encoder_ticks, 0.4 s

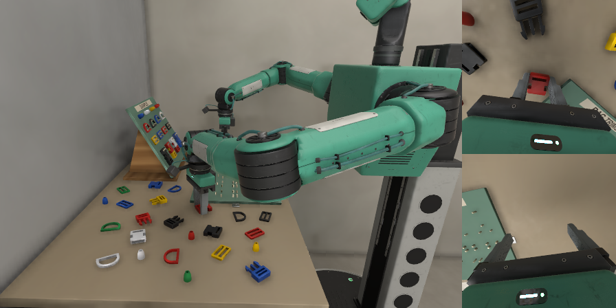R joints 108 66 -119 110 -88 75 -138, 525 -385 85, 0 0 -100, 0 -100 0, 110. L joints 81 28 -96 95 81 -81 99, 584 87 13, 0 0 -100, 50 -87 0, 37. Torso joints 581. Base. Camera 493 850 453, 0 -95 -33, -100 -1 2
3278,2803,689,3305,1050,2905,479,110,2973,2366,960,3133,2972,1125,3170,37,581,0,0,2048

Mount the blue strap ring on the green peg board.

3273,2786,693,3300,1054,2902,488,71,2979,2368,965,3137,2978,1118,3170,0,581,0,0,2048
